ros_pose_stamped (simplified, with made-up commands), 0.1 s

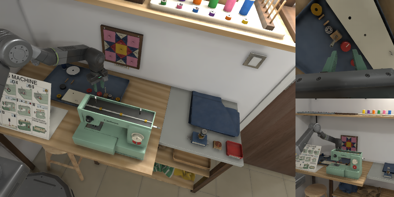R 661 -268 69, 0 0 -100, -84 54 0, 36. Base. Camera -12 -622 892, 64 5 -77, 22 -97 12
pose: {position: {x: 0.6613, y: -0.2679, z: 0.0690}, orientation: {x: 0.477, y: -0.879, z: -0.002, w: 0.001}}
gripper: {position: 0.0365}
base: {forward: 0.0000, left: 0.0000, turn_left: 0.000}

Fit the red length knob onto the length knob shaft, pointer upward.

pose: {position: {x: 0.6603, y: -0.2680, z: 0.0665}, orientation: {x: 0.477, y: -0.879, z: -0.001, w: 0.000}}
